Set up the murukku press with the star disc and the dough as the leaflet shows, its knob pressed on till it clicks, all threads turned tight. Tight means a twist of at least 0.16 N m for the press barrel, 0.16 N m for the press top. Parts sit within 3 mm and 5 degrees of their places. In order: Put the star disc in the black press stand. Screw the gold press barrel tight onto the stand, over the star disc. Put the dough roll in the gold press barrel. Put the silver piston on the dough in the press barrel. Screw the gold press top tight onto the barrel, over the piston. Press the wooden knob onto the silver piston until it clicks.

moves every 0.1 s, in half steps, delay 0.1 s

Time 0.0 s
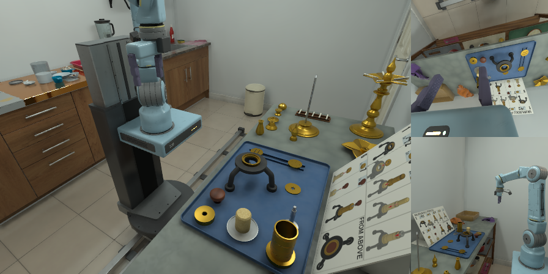C532 R466546406499600500553501585072e441488484

hold
B500496500
B500485500
B500471500
B500458500
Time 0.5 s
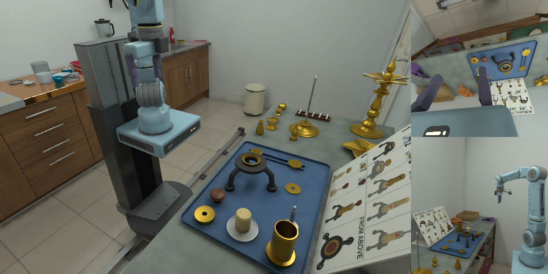C532 R464546403499600499553501585072e439488482

B500448500
B500444500
B500443500
B500448500
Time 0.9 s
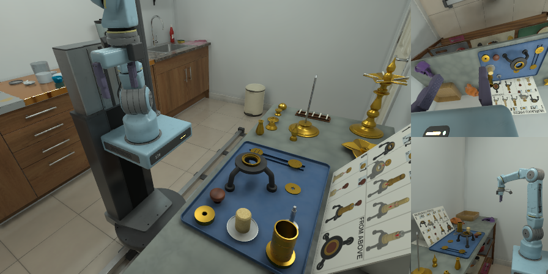C532 R450547381499600500553501585072e425488459

B500455500
B500467500
B500481500
hold
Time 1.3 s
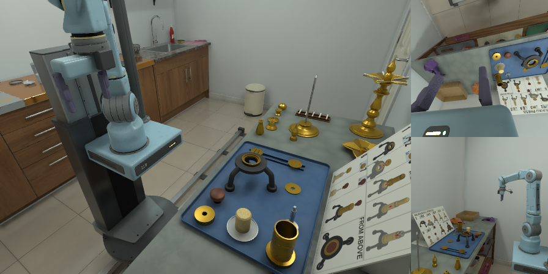C532 R442547368499600500553500585072e418488447

hold
hold
hold
hold
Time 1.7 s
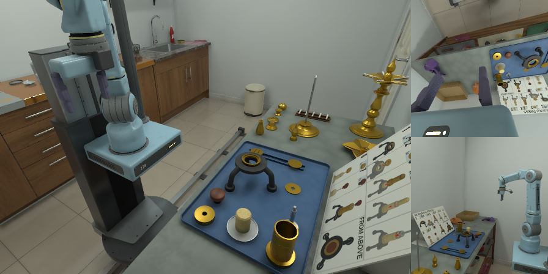C532 R442546368499600500553501585072e417488446

hold
R523510504501506498486
R553522507501512498500
R585536512500522500500
R609546514500532500500
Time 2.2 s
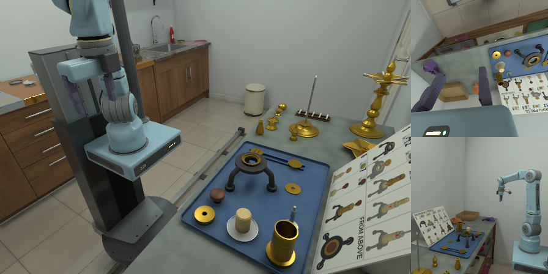C532 R450550369500600500558500581058e419488443

R621550514500542500500
R622550512500550500500
R619548510500554500500
R620550511501554498500
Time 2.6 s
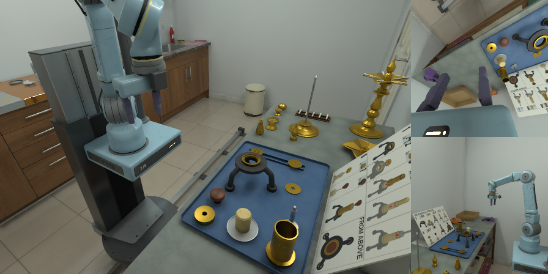C532 R473559371500600500578500562058e424490435

R621550509501556498500
R620550508500556500500
R621552506500558500500
R620552508500558500500
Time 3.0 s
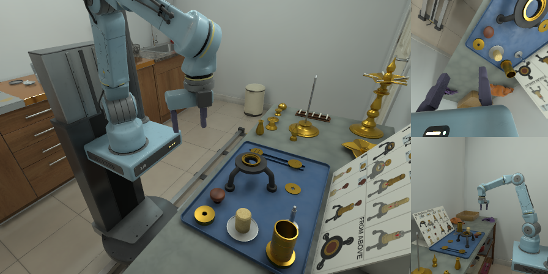C532 R503572374500600500598500520058e442498419

R617550509500556500500
R618552507501558498500
R612550506501558498500
R612550506500556500500
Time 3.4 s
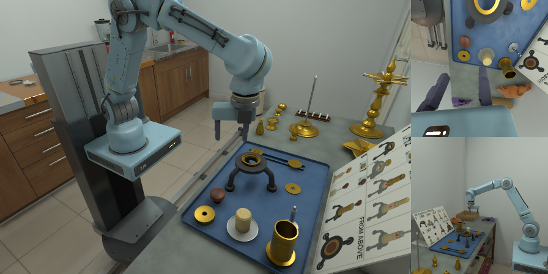C532 R526582375500600500598500483058e458506414

R612552509500556500500
R611552508500556500500e592582492
R606552507500558500500
R604556506501558498500
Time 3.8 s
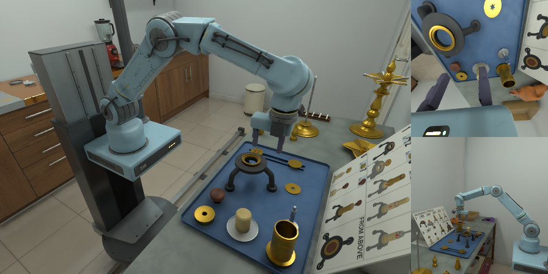C532 R550593378499600500583501444058e479523412

R593572507501552498500
R573592505500546500500
R546604501498536499500
R522606498498526499500
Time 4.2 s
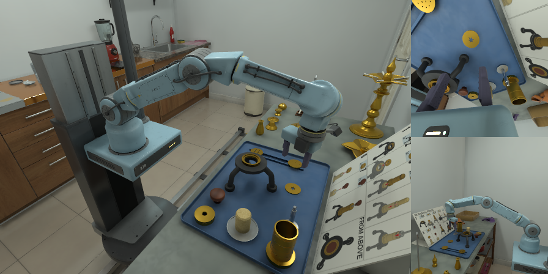C532 R570609380499600500554501416058e497546413

R505586496501516498500
R500562496501508498500
R498528496
R498510499
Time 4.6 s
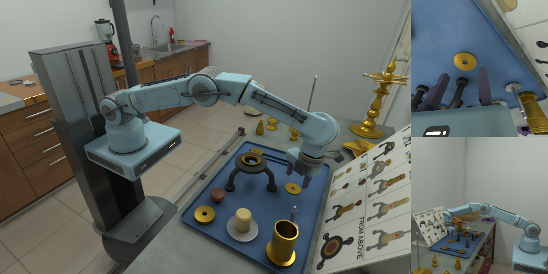C532 R573629380500600500542500409058e501556412

hold
hold
R496516502
R494532506
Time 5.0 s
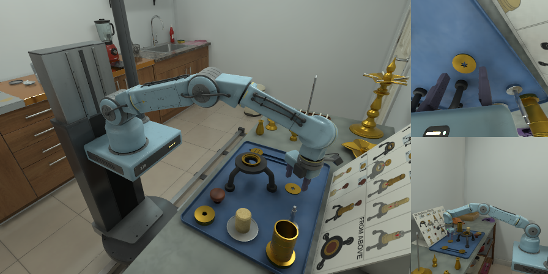C532 R573630380500600500543500410058e501556412

R495536504
R499528502
R500516500
hold
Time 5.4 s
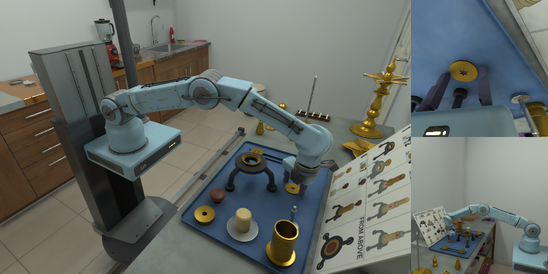C532 R572637380500600500543500410058e501558412

hold
R498500503500500500488
R496500507
hold
R499498502499500502494
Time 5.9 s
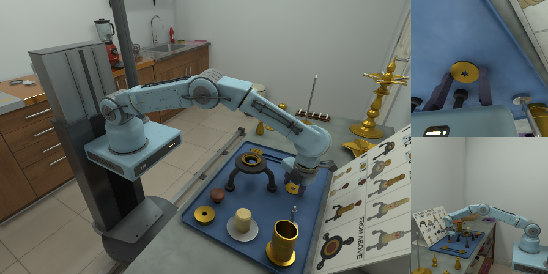C532 R572637381500600500543500410050e501557412

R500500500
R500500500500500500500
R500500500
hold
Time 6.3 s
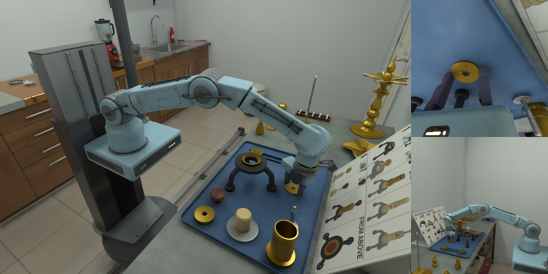C532 R572637381500600500543500410049e502557413

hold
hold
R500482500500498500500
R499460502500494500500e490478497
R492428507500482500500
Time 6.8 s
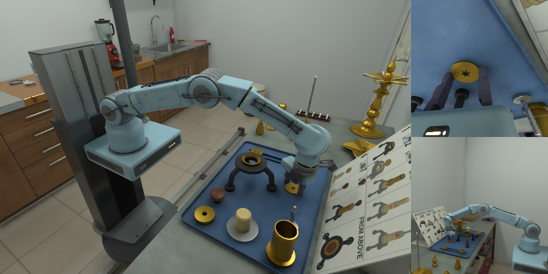C532 R572636381500600500543500410049e501557413

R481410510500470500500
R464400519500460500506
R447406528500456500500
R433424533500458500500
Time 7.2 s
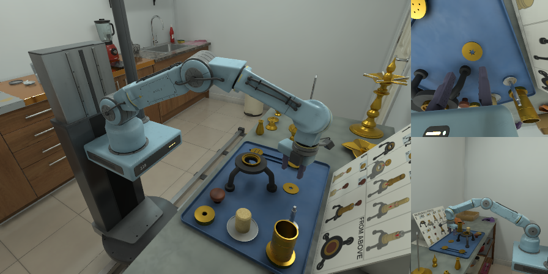C532 R566615385500600500564500423046e492536415

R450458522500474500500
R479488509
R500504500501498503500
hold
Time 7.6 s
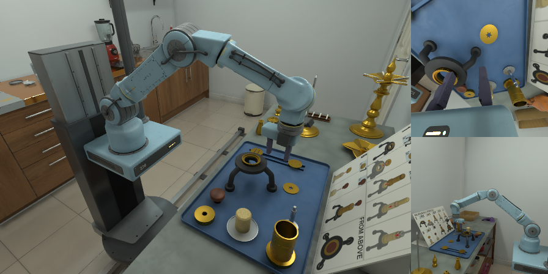C532 R558607388501600500576499435046e486527416

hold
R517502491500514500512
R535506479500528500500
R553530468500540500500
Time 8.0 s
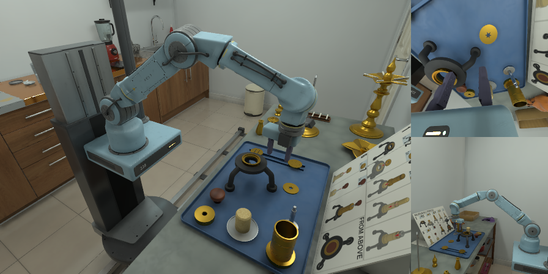C532 R559607388500600500573500432048e487529416

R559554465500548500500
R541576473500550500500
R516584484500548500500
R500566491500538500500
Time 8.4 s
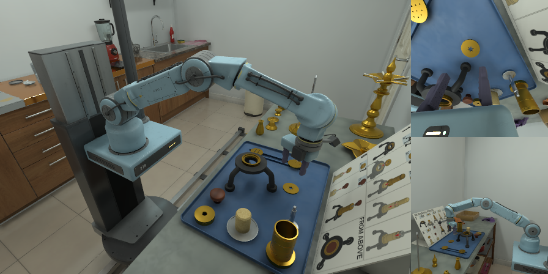C532 R570618381499600500547500412058e498547414

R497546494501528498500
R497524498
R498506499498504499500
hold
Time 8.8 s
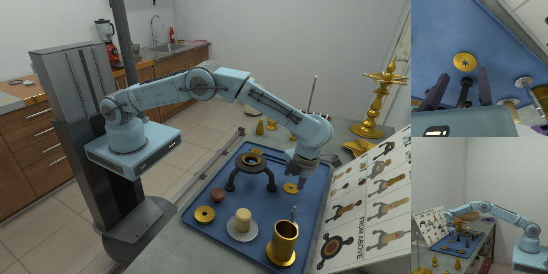C532 R570628380500600500527500404058e499551413

hold
R499520502
R499538506
R499542506502500501500
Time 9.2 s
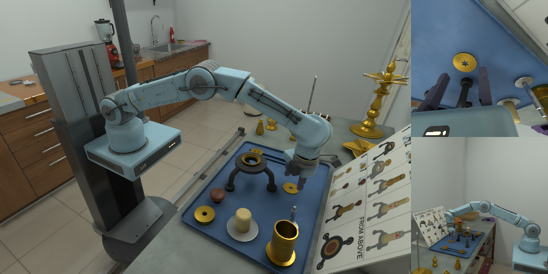C532 R570630380500600499527499404058e500552413

R499532502
R500518500
hold
hold
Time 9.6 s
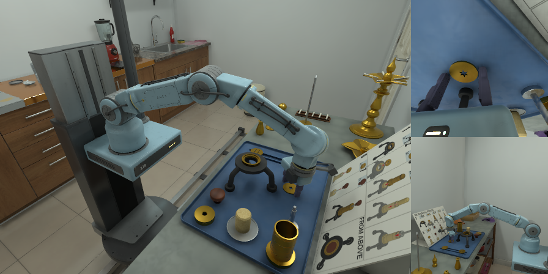C532 R569637381500600500526500404058e501555413

hold
R499500502500500500488
R498500503
R498500503
hold
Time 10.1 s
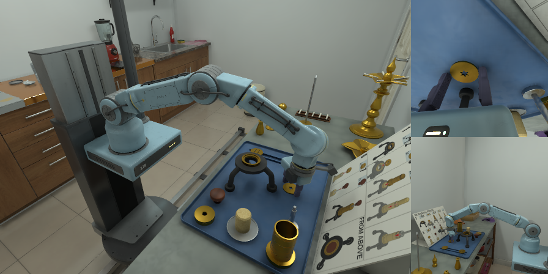C532 R569637381500600500527500404049e501554413

R500500500500500500495
hold
hold
hold
R500482500500498500500
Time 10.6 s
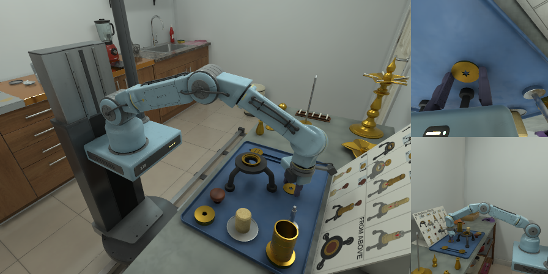C532 R569637381500600500527500404049e501554413

R499460502500494500500
R497430505500482500500
R492410509500468500500e476446502
R471404515500460500500e459422504
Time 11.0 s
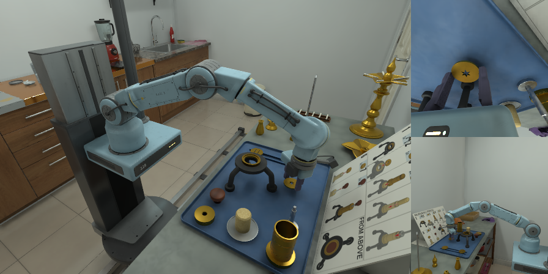C532 R569628382500600500533500406049e499549414

R447410525500458500500e444402510
R427424535500456500500
R416440538500454500500
R414462538499456502500
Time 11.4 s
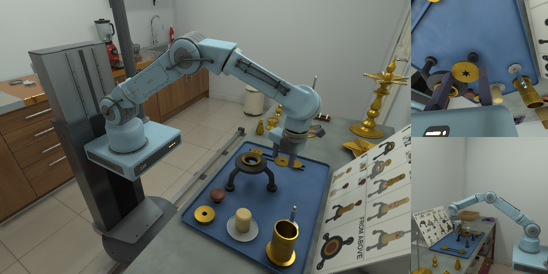C532 R559609387501600500561500420049e488530416

R422480536499460502500
R441494526502470501500
R461500517502482501500
R482502508
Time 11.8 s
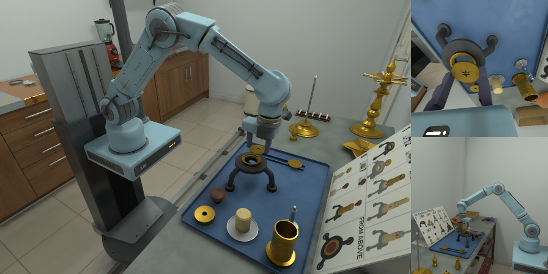C532 R542604394500600500582500443049e473514419

hold
R500502500
hold
R500502500
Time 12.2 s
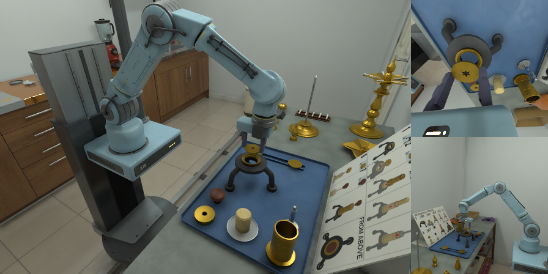C532 R540604395500600500583500444049e473513419

R498514499
R496526495
R496534495
R499536497
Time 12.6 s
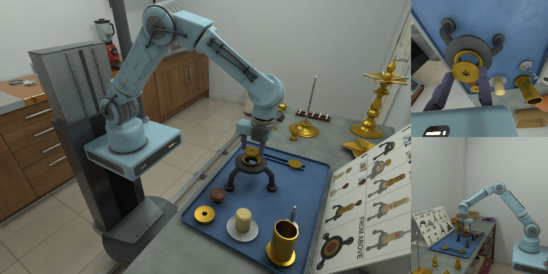C532 R540607395500600500583500444049e474514419

R500526500
R500516500
hold
hold
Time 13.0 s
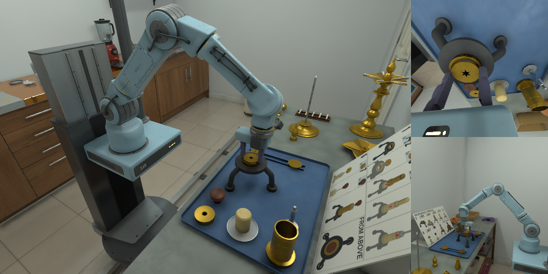C532 R540613394500600500583500444049e476516418

hold
R500500500500500500510
R500500500500500500509
R503500499
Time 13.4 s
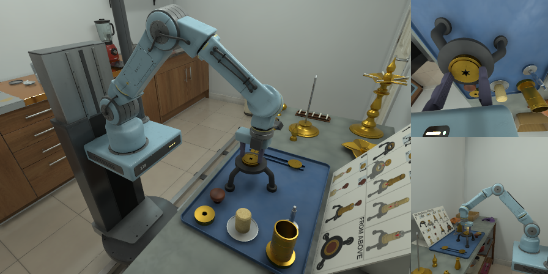C532 R540613394500600500583500444054e476516418

R504500498
hold
hold
hold
R501492503500492500504
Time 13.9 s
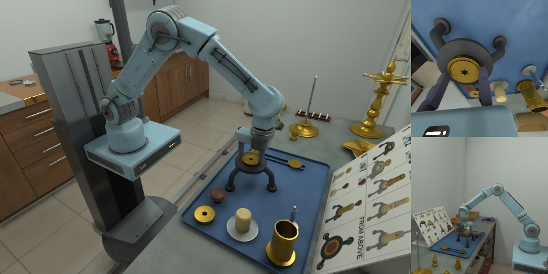C532 R540613394500600500583500444058e476517417

R502482504500480500500
R504470500498464499500e485492489
R506466494498450499500
R507472479500434500500
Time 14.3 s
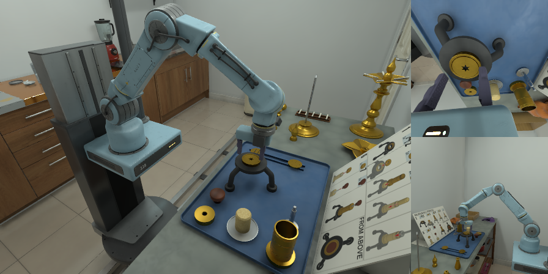C532 R541609395500600500590500457062e474516417

R510482466500422500500
R507490456500416500500
R503494454500414500500
R502496453500412500500
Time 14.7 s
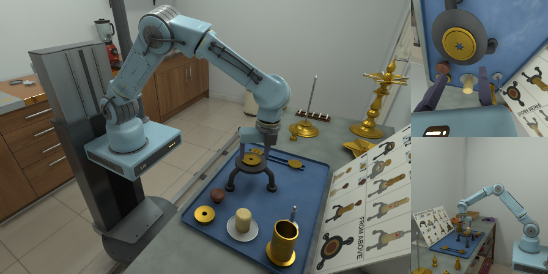C532 R542604387500600500598500519062e472519408

R499496449500412500500
R496496447501412498500
R493496448499414497500e484522456
R490498444498412499500e484524456
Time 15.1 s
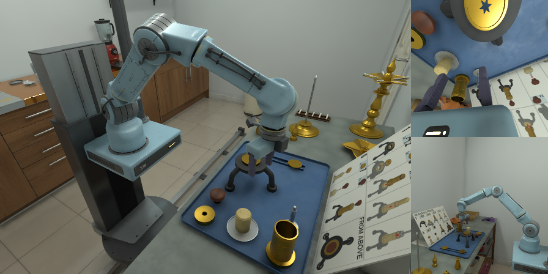C532 R542604377500600500572500570062e470522401

R490496441498414499500e486524460
R490498441500416500500
R489498439500416500500
R490500437498418499500e485534457
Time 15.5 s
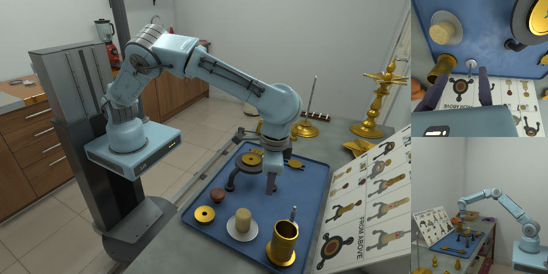C532 R540603363500600500506500600062e467529390

R490500437499420497500
R489498434501422498500
R492500433500424500500
R494502434498424499500
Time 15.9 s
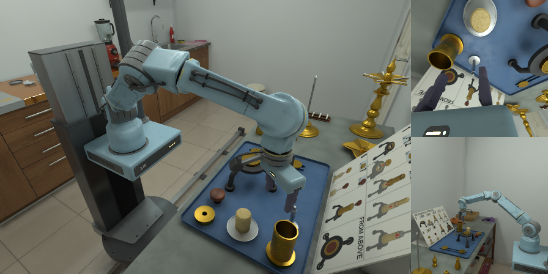C532 R538603350500600500455500589062e465535384

R494504434498428499500
R495506444500438500500
R499514458500454500500
R500518472498470499500
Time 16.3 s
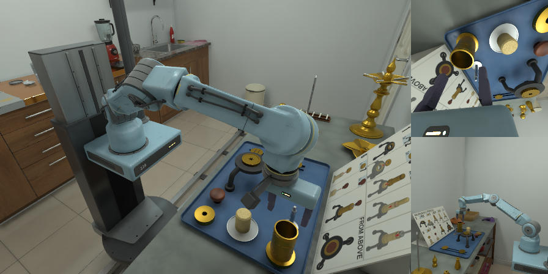C532 R536604335500600500414500551062e468546379

R501518487500484500500
R500512496500494500500
hold
hold
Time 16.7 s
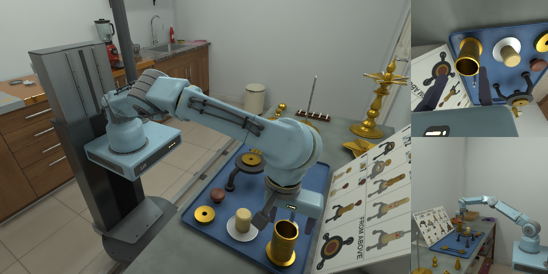C532 R536607333500600500409500542062e469549378

R500500500
hold
R501508503
R502520508
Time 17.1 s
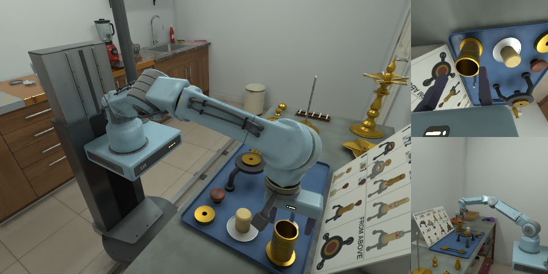C532 R536607333500600500409500542062e468549378

R501534510
R502546505
R499548502
R500540500
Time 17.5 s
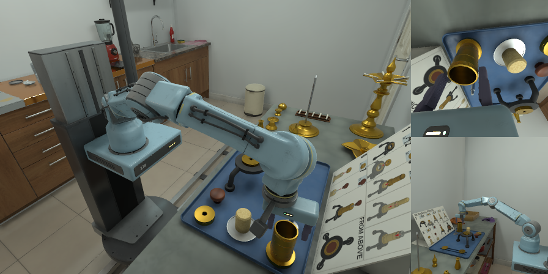C532 R536617334500600500409500542062e468551376

R500524500
hold
hold
R500500500
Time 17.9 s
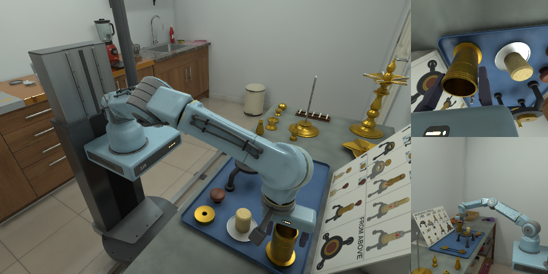C532 R536620334500600500409500542062e468552376

hold
R501500498500500500460
R504500498500500500460
R505500498500500500460
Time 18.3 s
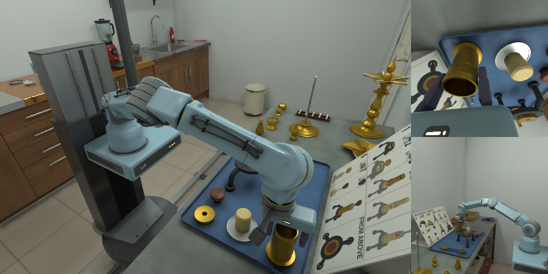C532 R536620334500600500409500542057e468552376

R503500499500500500460
R503500499500500500490
R501500498500500500490
R500500500500500500490
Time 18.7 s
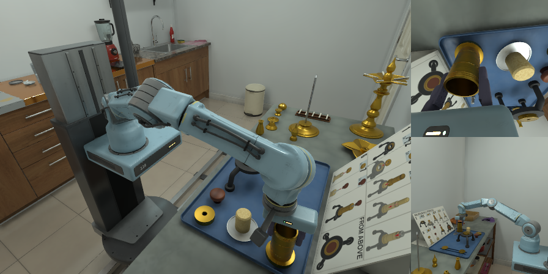C532 R537620334500600500409500542051e469553376

R500500500
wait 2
R500484504e494494499
R498468512500498500500
R495450536499488497500
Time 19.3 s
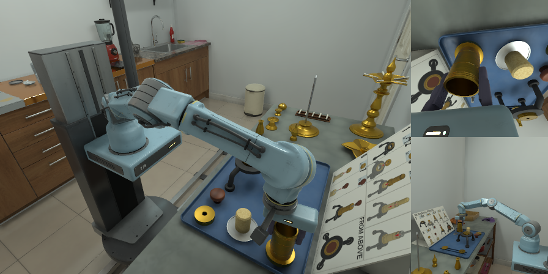C532 R537618334499600500409499542051e469553376

R490440561499476497500
R488438578498464499500
R485442583500456500500
R486446589500452500500
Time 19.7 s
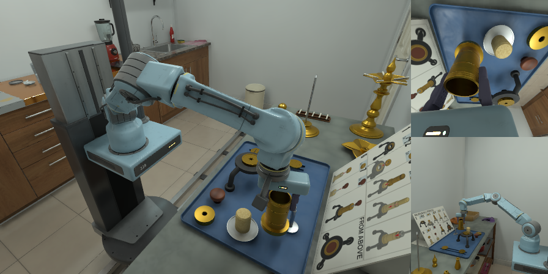C532 R535607348500600499402500522051e462540379

R486446589500450500500
R488448590500450500500e470450524
R489452593501450498500e472454525
R488464594501450498500e477456528
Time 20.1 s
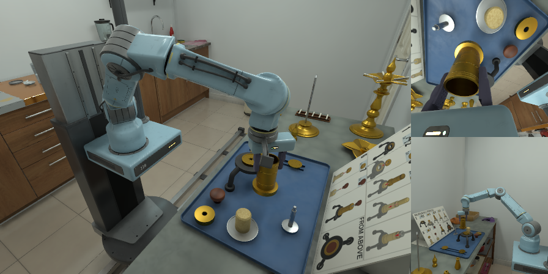C532 R532596368500600499401500484051e456526385

R491476596500450500500e484464528
R494486588500454500500
R493494577500460500500
R495498557503474499500
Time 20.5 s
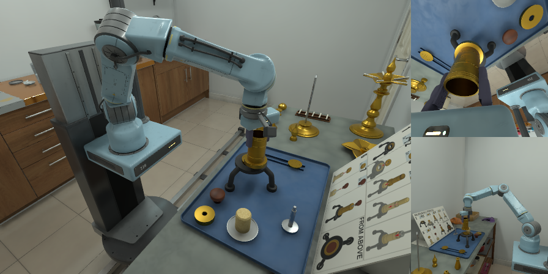C532 R530592387500600499413500450051e452518391

R497500537503486499500
R498500515
R499500506
R500498500
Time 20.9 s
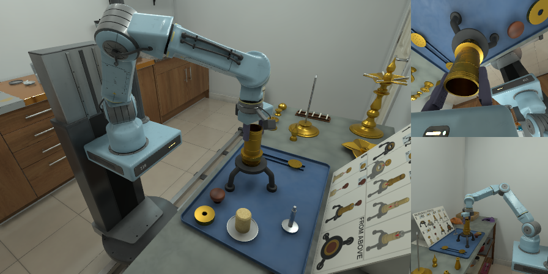C532 R530592394500600500418500442051e452517393

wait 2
R497504498501500494500
R493510496504500489500
R489514496505500487500
R490514497505500487500
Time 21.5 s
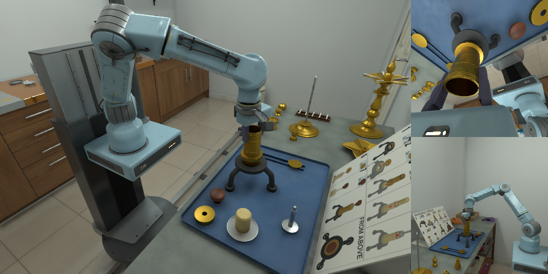C532 R529593394504600501418504442051e449517392

R494512499505502491500
R497506501504506498500
R502504504502516501500
R503502506502526501500
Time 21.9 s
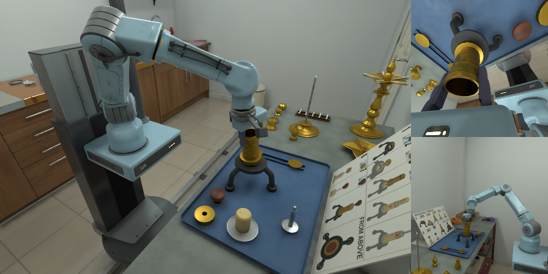C532 R528596393510599504418510444051e446517389

R504498509499530506500
R506496510496526511500
R508498507496516511500
R505500503497506510500
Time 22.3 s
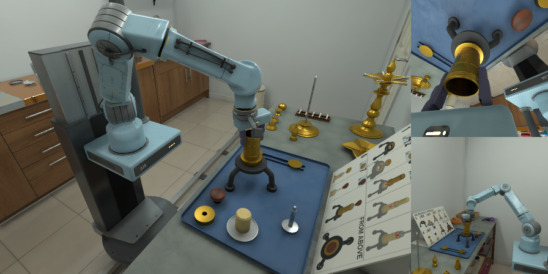C532 R529597395505600501408505462051e450516393

hold
hold
hold
R500500504500520500500
